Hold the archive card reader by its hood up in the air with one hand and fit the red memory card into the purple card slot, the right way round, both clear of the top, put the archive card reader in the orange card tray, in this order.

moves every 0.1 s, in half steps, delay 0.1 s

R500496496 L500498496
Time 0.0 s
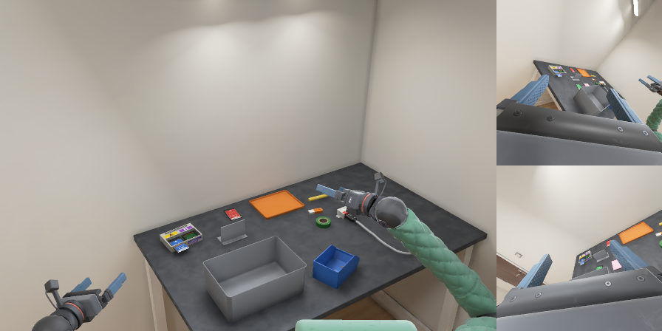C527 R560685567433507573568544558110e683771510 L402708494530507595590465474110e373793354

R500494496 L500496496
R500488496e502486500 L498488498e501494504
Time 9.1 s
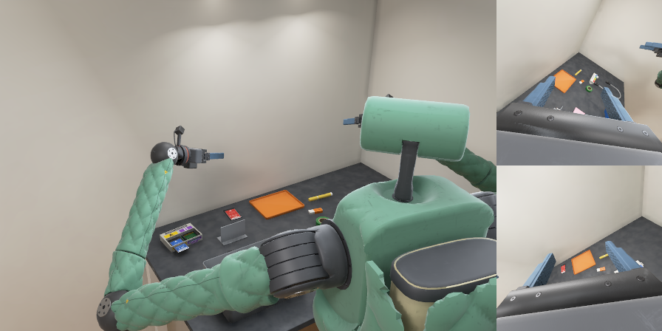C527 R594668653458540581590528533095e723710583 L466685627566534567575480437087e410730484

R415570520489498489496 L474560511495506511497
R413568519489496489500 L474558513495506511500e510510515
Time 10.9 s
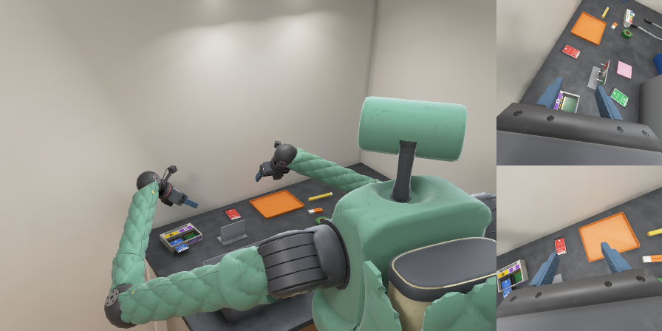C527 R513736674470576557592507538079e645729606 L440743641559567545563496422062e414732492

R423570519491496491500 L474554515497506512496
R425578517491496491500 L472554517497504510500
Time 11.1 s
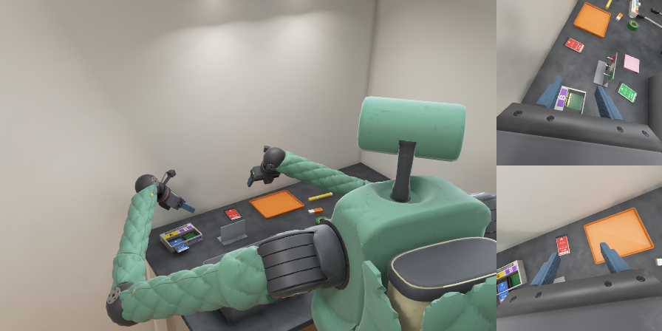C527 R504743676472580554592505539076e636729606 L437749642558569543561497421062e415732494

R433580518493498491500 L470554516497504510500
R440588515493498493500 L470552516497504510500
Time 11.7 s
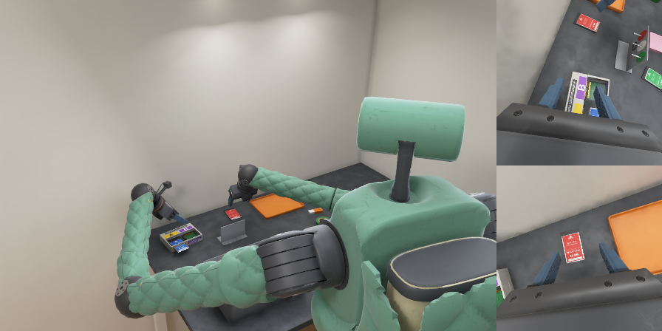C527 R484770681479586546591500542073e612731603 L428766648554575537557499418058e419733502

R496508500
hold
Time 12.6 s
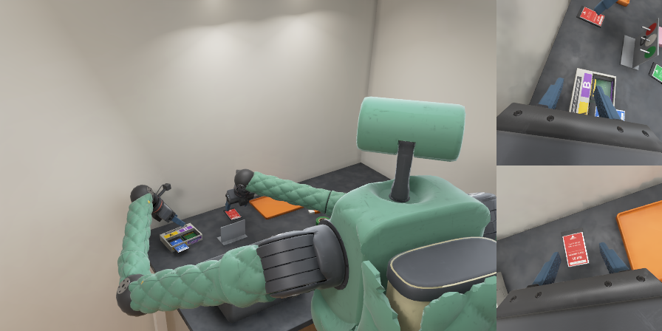C527 R482774682479587545591500542073e609731602 L426769649553577537557500418058e419732503

hold
R502496498 L502496498
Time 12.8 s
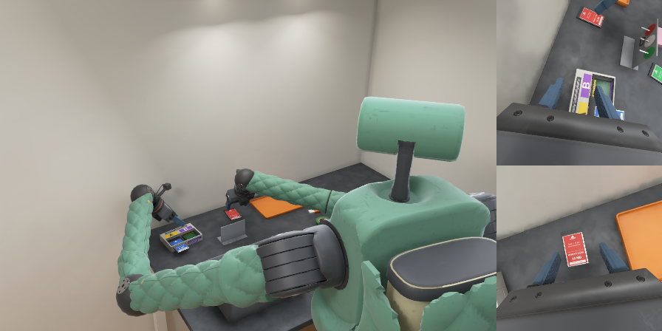C527 R483774682479587545591500542073e609731602 L426768649553577537557500418058e419732503

hold
hold
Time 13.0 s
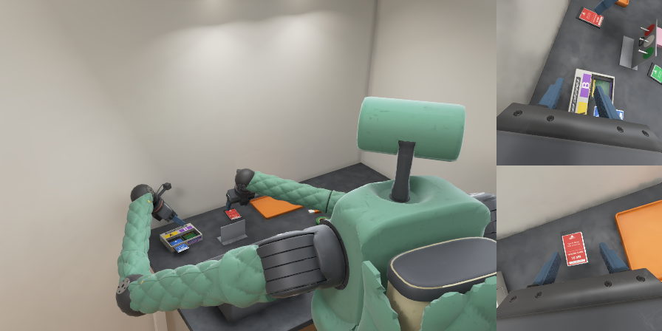C527 R483774682479587545591500542073e609731602 L426768649553577537557500418058e419732503

R499502494 L501502492
R496510487 L500510486
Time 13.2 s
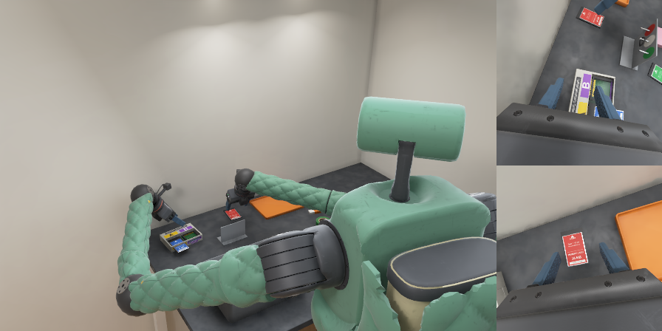C527 R482774682479587545591500542073e609731602 L426768649553577537557500418058e419732503

R494522481500500502500 L496522481
R492530481 L497528479502498500500
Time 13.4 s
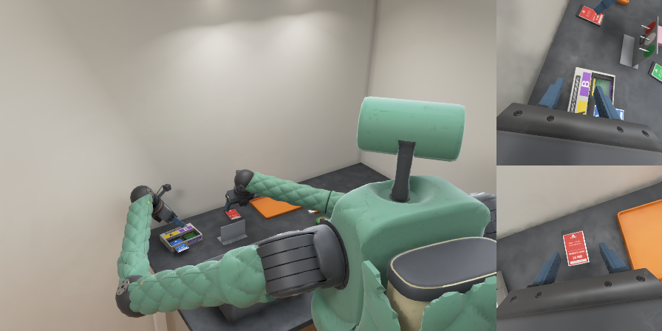C527 R482775681479587545591500542073e608731601 L426769647553577537557500418058e419733502

R496532487 L498532484
R499526494 L501528492
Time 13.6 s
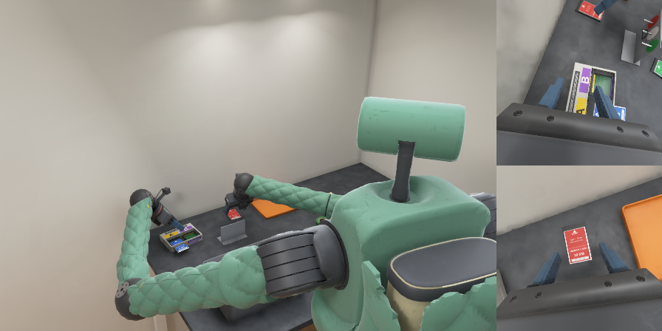C527 R481778679479587545591500542073e608733600 L426773646553576537558500418058e419734500

R504518499 L502520498
R504512499 L502512498
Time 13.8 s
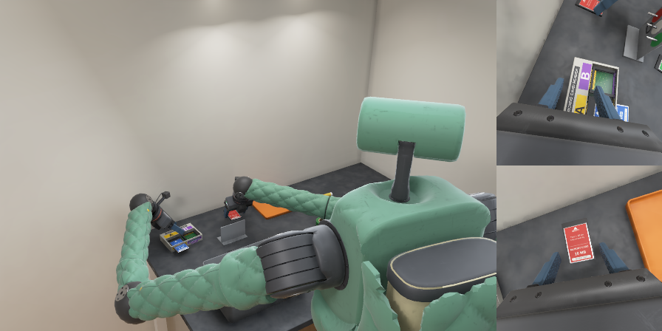C527 R480781678479587545591500542073e608734599 L425776645553576538558500418058e419735499

R502504498
hold
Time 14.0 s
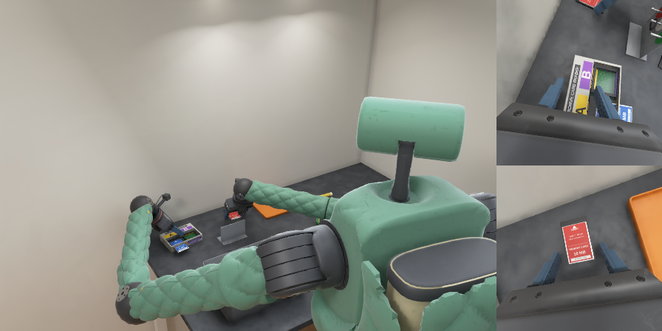C527 R481783678479587545591500542073e608735599 L425778645553576538558500418058e419736499

L502496498
R502496498500500500460 L502498498500500500460
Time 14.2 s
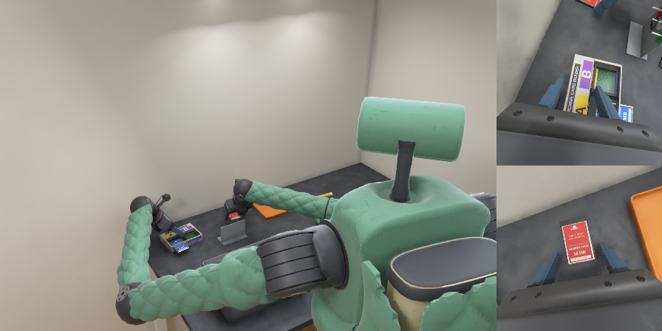C527 R480783678479587545591500542073e608735599 L425778645553576538558500418058e419736498

R502496498500500500460 L502498498500500500460
R502496498500500500460 L502496498500500500460
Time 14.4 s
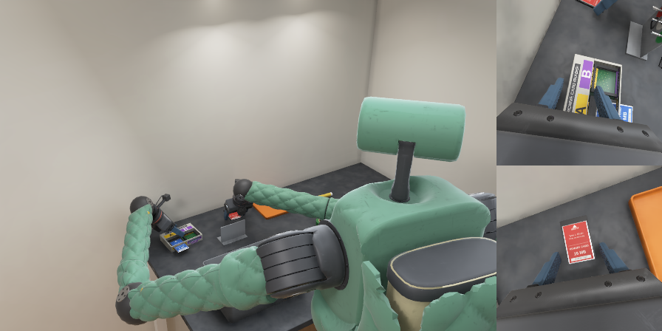C527 R480783678479587545591500542073e607735599 L425778645553576538558500418052e419736499

R502496498500500500460 L502494498500500502490
R502496498500500500490 L502494498500500502490
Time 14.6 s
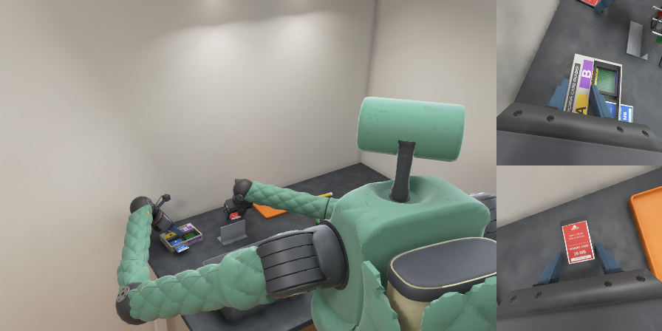C527 R480783678479587545591500542053e607735599 L425778645553576538558500418039e419736498

R502496498500500500490 L502496498500500500490
R502496498500500500490
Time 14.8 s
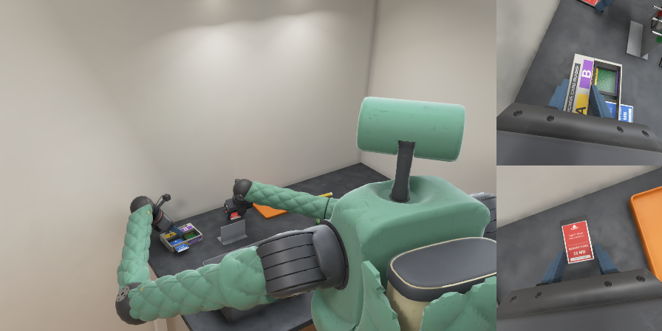C527 R480783678479587545591500542053e607735599 L425778645552577537558500418039e419736498

hold
hold
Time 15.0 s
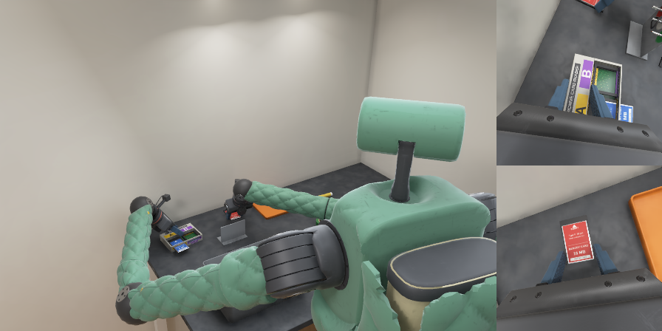C527 R480783678479587545591500542053e607735599 L425778645553576537558500418039e419736498

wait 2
R504480499 L502478498
R504460499 L502460498
R511430491 L508432499
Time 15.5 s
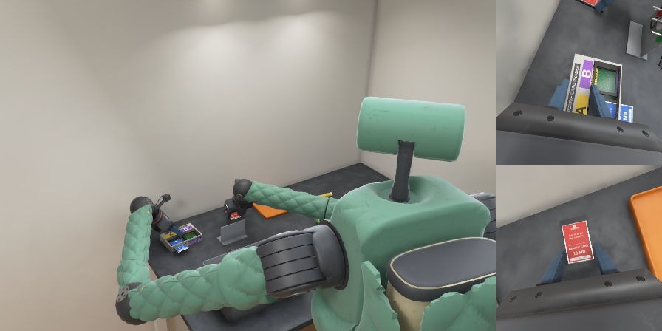C527 R480783678479587545591500542053e608735599 L425778645553576537558500418039e419736498

R519414480500498500500 L516414500
R528400469 L526398501
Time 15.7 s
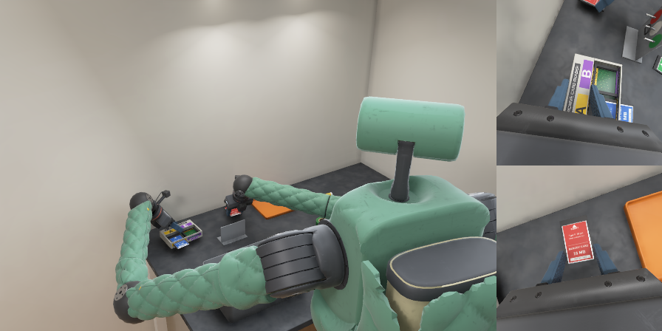C527 R481777678479587545591500542053e609733600 L426772645552577537558500418039e418734498

R535400460500496500500e529488514 L536394502e501480528
R544406453 L548402502
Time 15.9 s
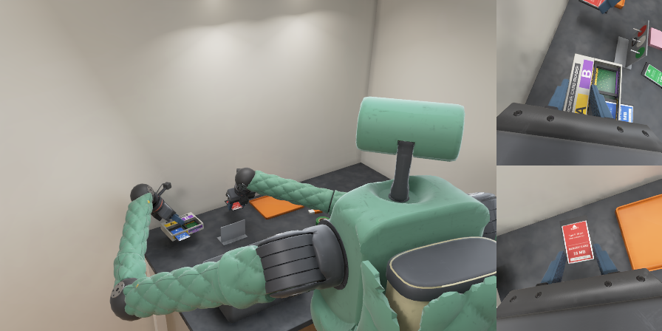C527 R483767675479587545590500543053e613731603 L428762645552577538558501418039e416731498

R551412446500496500500 L560408503
R558424439498496500500 L576424505
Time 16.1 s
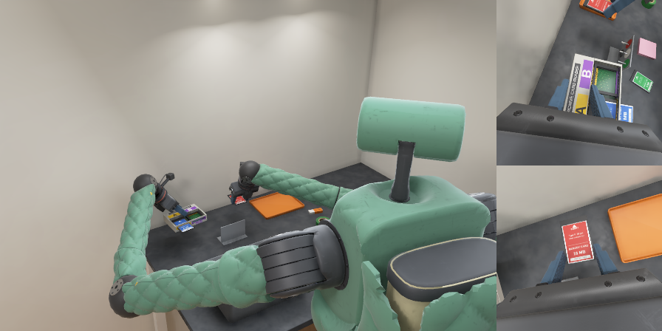C527 R488757670478586545590500544053e618730604 L432753645552577538558501418039e415729499

R565438429498496500500 L590442507500502500500
R572456422498496500500 L600460508
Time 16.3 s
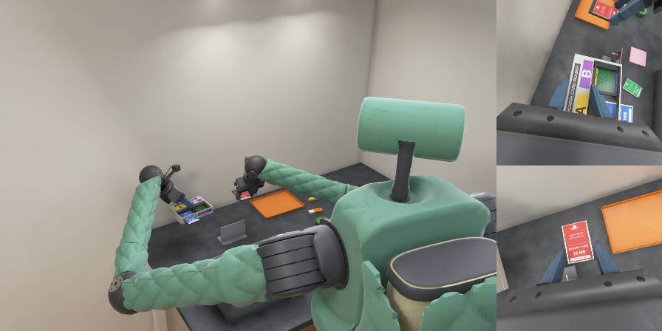C527 R493749664477586545589500545053e625730605 L440745646552577538558501419039e415728501

R577468417500496500500 L606470507
R577478417500494500500e566524486 L606478507498502500500
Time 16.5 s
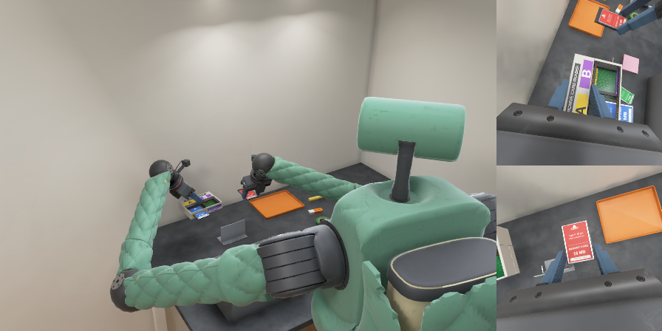C527 R500744656476586545588500547053e633731605 L450741647552577537557501418039e416728503

R577480415498494500500 L610480508e537518545
R577482415498494500500 L608482507
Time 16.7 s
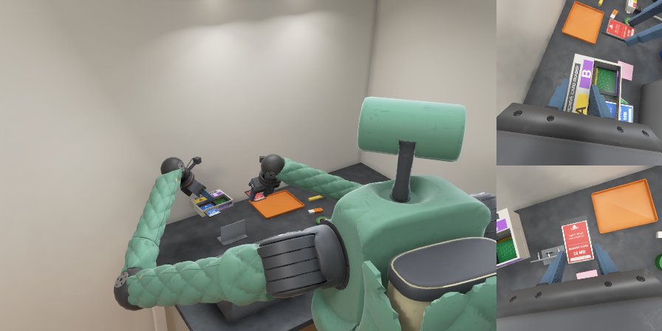C527 R508742648475586545588500548053e640733604 L460739648552577537557501418039e418728506

R577480417 L606484507500502498500
R579482415500494498500 L608480507
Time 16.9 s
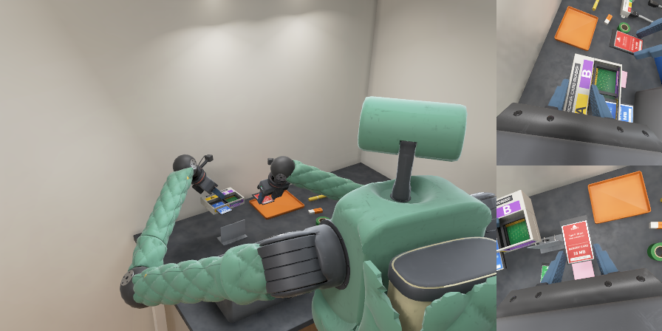C527 R515740640474586544587501550053e648735603 L471738649552577536557500418039e421730509

R577482415498494500500e565512482 L608480507
R577482415498494500500e563514480 L608480507500502500500
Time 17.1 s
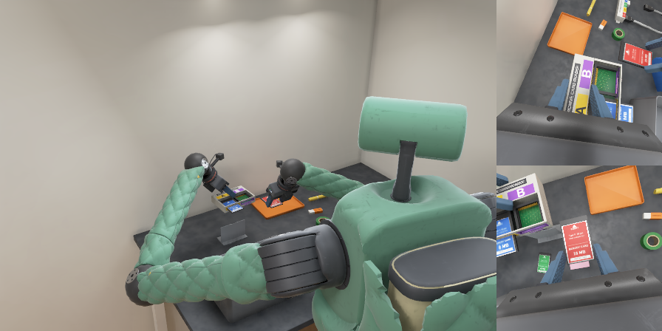C527 R523739631474586544586500551053e655735601 L482736650553577536556500417039e424731512

R570482422498496500500e557510481 L602482507
R548484456500496498500e537500491 L590484507
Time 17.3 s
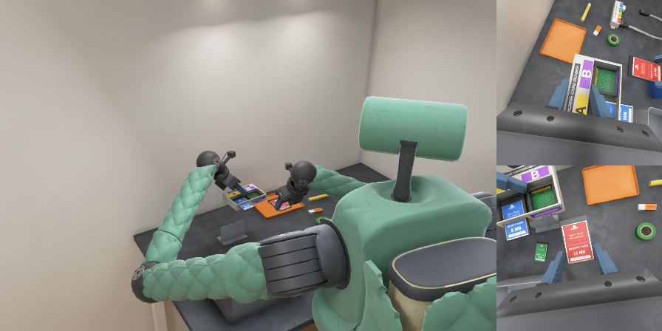C527 R531737623473586542585501553053e662737599 L493735651553577536556500417039e427732516

R519488494 L568486504
R493492521498498500500 L534492500
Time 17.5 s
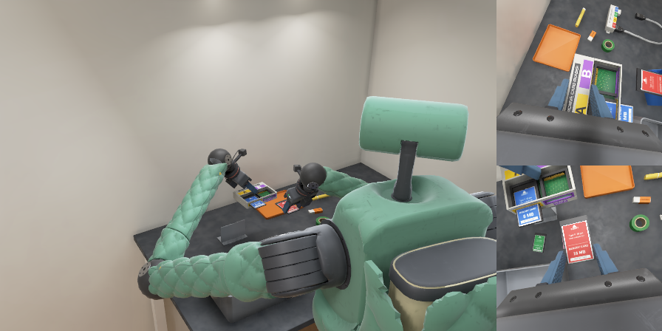C527 R537735617472586542584500554053e667737598 L503733652553577536555500417039e431733520

R482496528
R486496518 L500496498
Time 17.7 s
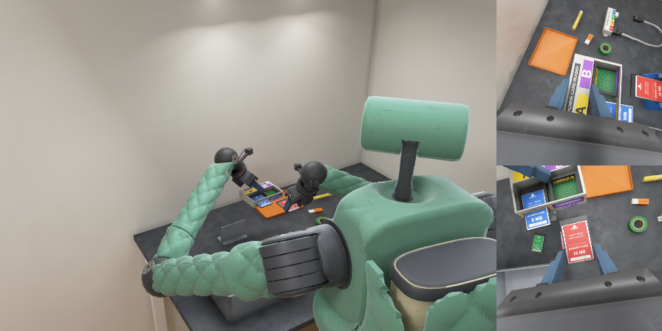C527 R536735620472587541583501555053e666735599 L507733652553577536555500417039e432733522

R496496503502500500500
L502494496
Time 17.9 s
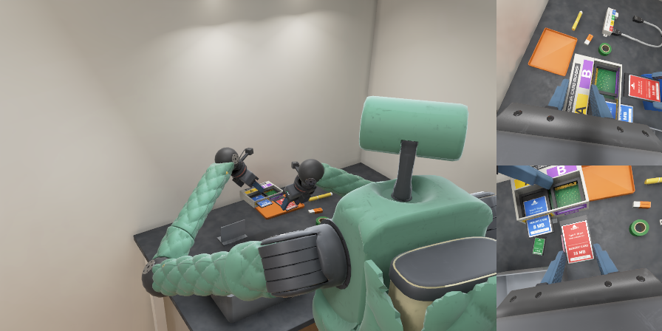C527 R535735622472587541583501555053e666735599 L507733652553577536555500417039e432733522

R502496496
hold
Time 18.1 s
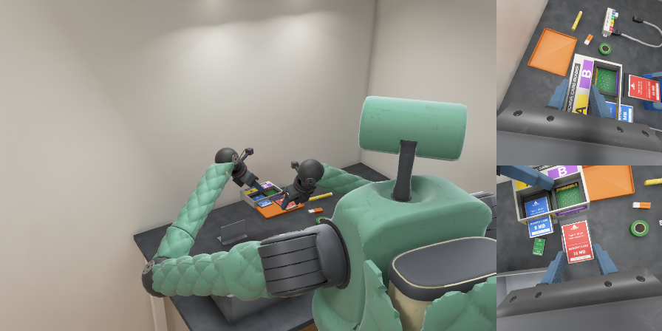C527 R535734622472586542583500555053e666735599 L507733652553577536555500417039e432733522

hold
R500498500
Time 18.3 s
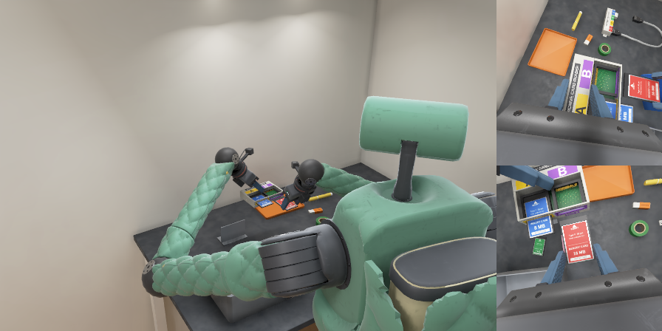C527 R535734622472586542583500555053e666735599 L507733652553577536555500417039e432733522

R498498498 L498496498
hold
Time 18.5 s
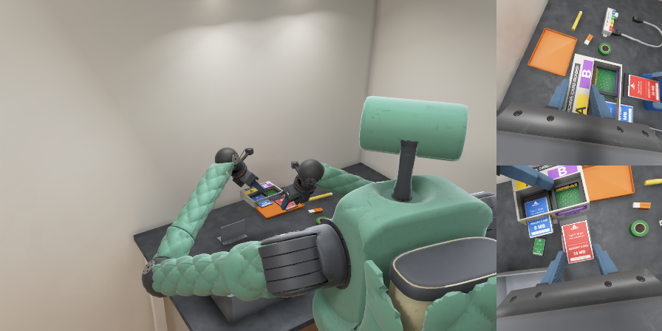C527 R534735622472587542583500555053e666735599 L507733652553577536555500417039e432733522

L500496498
hold
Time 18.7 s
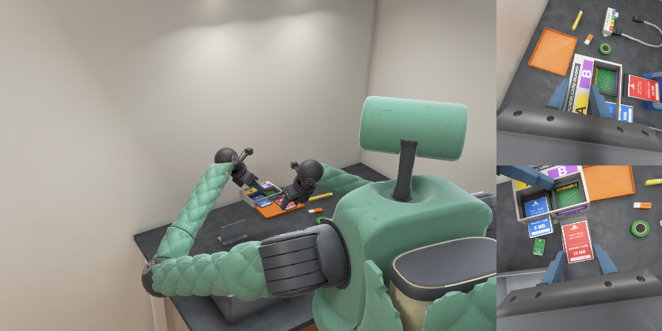C527 R534735622472587542583500555053e665735599 L507733652553577536555500417039e432733522

hold
R497496508500498502500
R494496513
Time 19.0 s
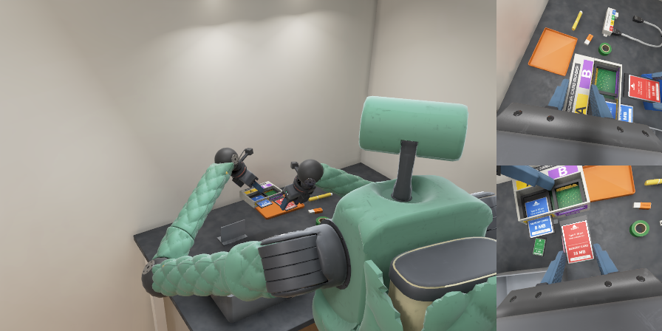C527 R534735622472586542583500555053e665735599 L507733652553577536555500417039e432733522

R494496515
R493496511
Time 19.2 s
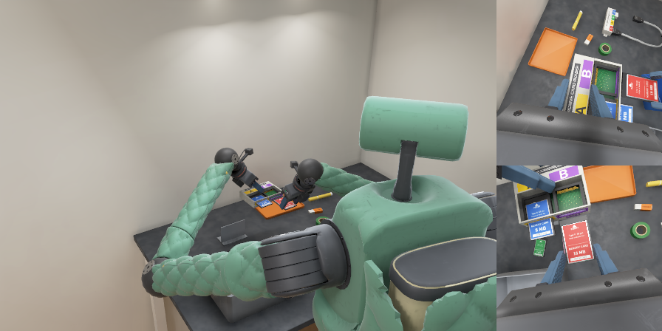C527 R533735623471586541583501556053e665735600 L507733652553577536555500417039e432733522

R493496509502498500500
R493496509
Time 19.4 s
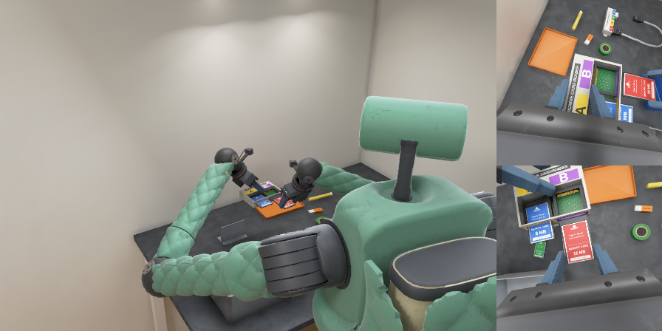C527 R533735625471586541583501556053e664735600 L507733652553577536555500417039e432733522

R490496517
R483496526
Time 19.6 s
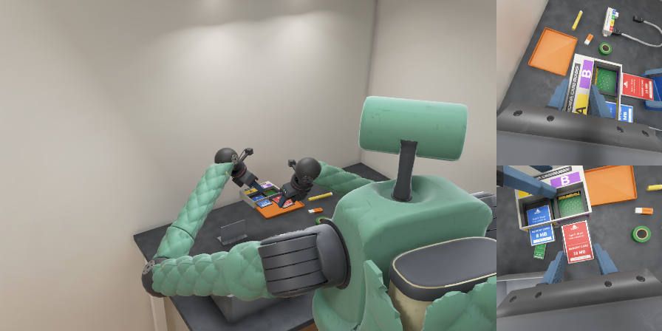C527 R531734626471586542582501557053e663734601 L507733652553577536555500417039e432733522

R478498534
R475498535e471502506
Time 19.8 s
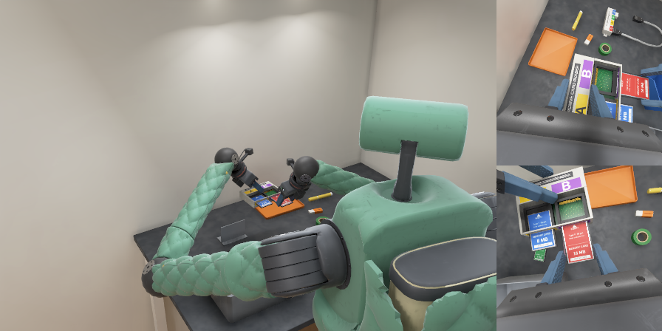C527 R530734629471586542582501557053e662733601 L507733652553577536556500417039e432733522

R480496530
R485496520
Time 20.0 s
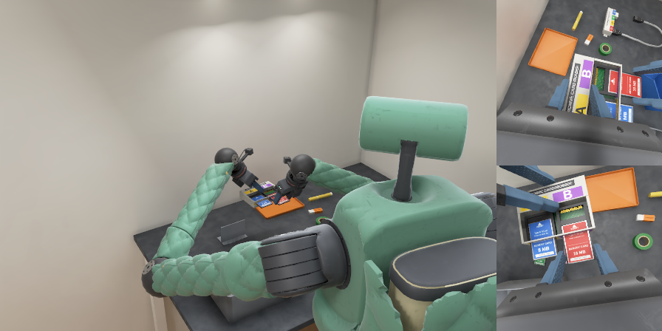C527 R527735633471586541583501556053e659733602 L507733652553577536555500417039e432733522

R490494515
R490496515
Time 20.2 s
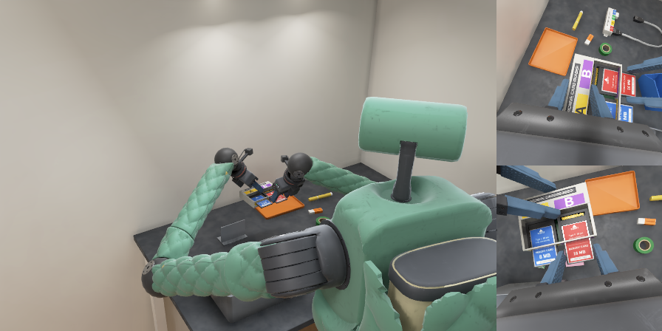C527 R525735635471586541582500557053e658733603 L506733652553577536556501417039e432733522

R490496519
R488498519
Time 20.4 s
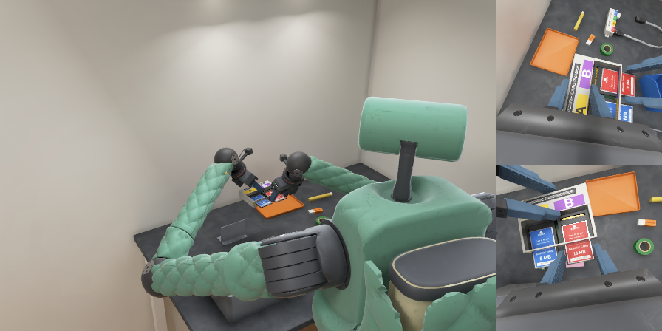C527 R525734636471587541582500557053e657732603 L506733653552577537557501418039e432733522

R490498515 L511498491496506498500
hold
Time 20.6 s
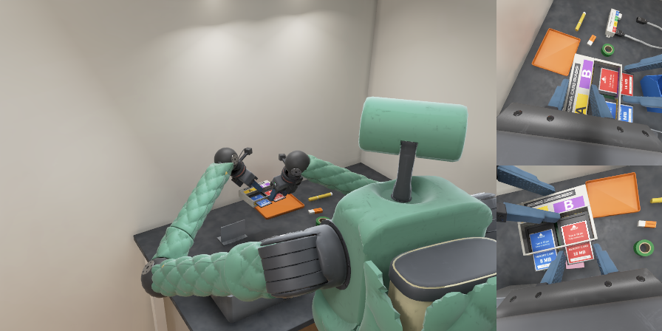C527 R524735637472587540582500557053e656732603 L505733653552577538557502418039e432733522

R500496500
R505496493
